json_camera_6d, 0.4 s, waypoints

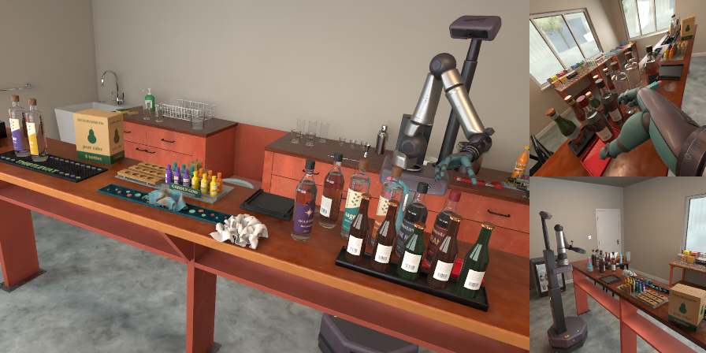R 673 7 1296, -20 80 -57, -98 -20 6, 96, tips 15 -11 123, 21 105 124, 4 106 125, -13 106 122, -28 102 103. Base. Camera 674, 9 -93 -35
{"arm": {"position": [0.673, 0.007, 1.296], "rotation": [0.063, -0.572, -0.818, -0.978, -0.197, 0.062], "gripper": 0.096, "thumb": [0.015, -0.011, 0.123], "index": [0.021, 0.105, 0.124], "middle": [0.004, 0.106, 0.125], "ring": [-0.013, 0.106, 0.122], "little": [-0.028, 0.102, 0.103]}, "base": [0.000, 0.000, 0.000]}

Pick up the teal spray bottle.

{"arm": {"position": [0.600, 0.001, 1.344], "rotation": [-0.041, -0.813, -0.581, -0.804, -0.318, 0.502], "gripper": 0.096, "thumb": [0.015, -0.011, 0.123], "index": [0.021, 0.105, 0.124], "middle": [0.004, 0.105, 0.125], "ring": [-0.013, 0.106, 0.122], "little": [-0.028, 0.104, 0.103]}, "base": [0.000, 0.000, 0.000]}
